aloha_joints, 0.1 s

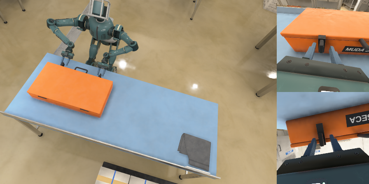R joints 109 49 -116 120 -157 63 -85, 582 -197 102, 93 -1 -38, 0 100 -4, 45. L joints 116 46 -125 118 22 -60 -87, 588 193 102, 93 -1 -37, -7 -98 -16, 45. Torso joints 225. Base. Camera 1520 620 1599, -50 0 -87, -24 96 14
[2.018, 0.801, -2.180, 2.066, 0.384, -1.045, -1.511, 0.41, 1.903, 0.859, -2.031, 2.086, -2.749, 1.107, -1.483, 0.41, 0.225, 0.000, 0.000, 0.000]

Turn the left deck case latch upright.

[2.045, 0.831, -2.177, 2.132, 0.398, -1.081, -1.518, 0.50, 1.921, 0.883, -2.023, 2.151, -2.745, 1.158, -1.477, 0.49, 0.226, 0.000, 0.000, 0.000]
